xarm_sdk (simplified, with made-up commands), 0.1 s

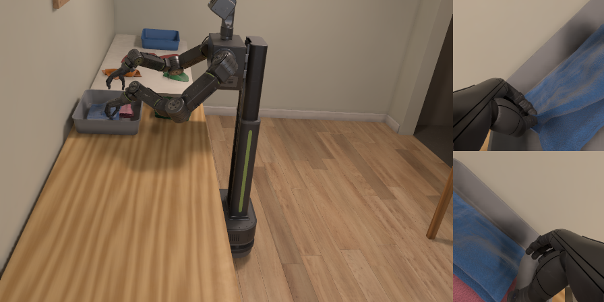R 617 -131 143, 4 0 -100, 100 1 4, 59, tips 13 3 104, 18 75 106, 4 75 105, -11 76 102, -24 77 91. L 615 103 75, 20 0 -98, -98 -1 -20, 0, tips 13 -37 103, 17 -48 106, 3 -45 104, -11 -40 103, -23 -42 92. Base. Camera 336 2164 964, -14 -88 -46, -99 11 10
right.set_servo_cartesian([617.3, -131.2, 142.7, 177.6, -0.2, 90.8])
right.set_gripper_position(627)
right.move_thumb(12.8, 3.2, 104.3)
right.move_index(17.7, 75.2, 105.5)
right.move_middle(3.6, 75.3, 105.1)
right.move_ring(-10.5, 75.6, 102.4)
right.move_little(-23.6, 77.4, 90.9)
left.set_servo_cartesian([614.7, 103.3, 74.7, -168.4, -0.1, -89.4])
left.set_gripper_position(0)
left.move_thumb(12.8, -37.3, 102.9)
left.move_index(16.9, -48.2, 106.0)
left.move_middle(3.3, -45.5, 104.4)
left.move_ring(-10.6, -40.1, 102.5)
left.move_little(-23.2, -42.0, 92.0)
base.move(0.0, 0.0, 0.0)

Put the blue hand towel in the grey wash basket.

right.set_gripper_position(630)
right.move_thumb(13.0, 3.6, 104.3)
right.move_index(17.7, 75.4, 105.5)
right.move_middle(3.6, 74.8, 105.1)
right.move_ring(-10.5, 75.8, 102.4)
right.move_little(-23.5, 77.6, 91.1)
left.set_servo_cartesian([614.2, 104.8, 65.7, -170.4, 0.0, -89.4])
left.move_thumb(16.7, -63.0, 87.8)
left.move_index(16.4, -28.7, 97.1)
left.move_middle(3.4, -37.4, 100.5)
left.move_ring(-10.5, -40.0, 102.5)
left.move_little(-23.1, -42.2, 92.0)
base.move(0.1, -0.1, 0.0)
